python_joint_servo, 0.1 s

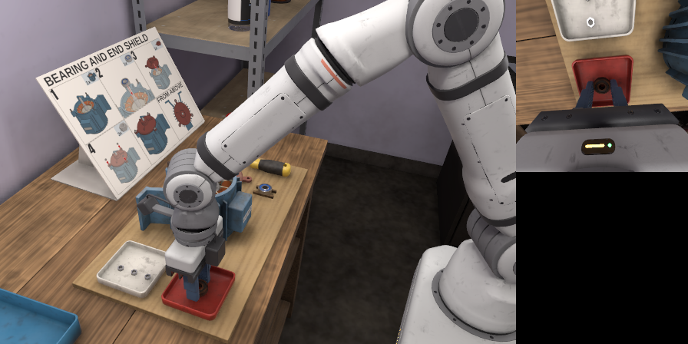R joints -29 29 107 0 45 21, 506 244 35, -1 0 -100, 13 -99 0, 31. Torso joints 395. Camera 227 622 602, 35 -74 -57, -89 -46 5
arm.servo_j([-0.500, 0.502, 1.868, 0.004, 0.782, 0.367])
arm.gripper.move(0.031)
torso.move(0.395)

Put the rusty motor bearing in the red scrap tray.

arm.servo_j([-0.500, 0.512, 1.872, 0.005, 0.767, 0.366])
arm.gripper.move(0.000)
